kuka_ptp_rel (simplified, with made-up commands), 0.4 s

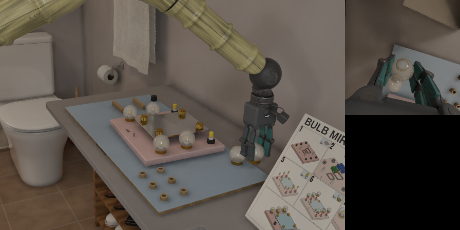R joints 128 28 -16 70 -5 -53 71, 801 -678 93, 0 0 -100, -98 17 0, 47. Torso joints 569. Camera -125 -1363 652, 61 70 -38, 76 -65 4

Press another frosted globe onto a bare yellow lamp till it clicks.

PTP_REL {A1 4.46, A2 -4.99, A3 -0.34, A4 5.54, A5 1.27, A6 0.19, A7 3.19}
GRIP(39.2)
